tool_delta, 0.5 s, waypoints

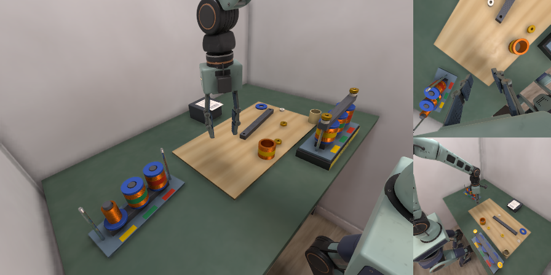R 19 308 480, -1 100 0, 99 1 13, 55. Base. Camera 1276, -5 57 82, 100 9 0

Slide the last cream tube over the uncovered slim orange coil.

R583680518499500497500 B500500500
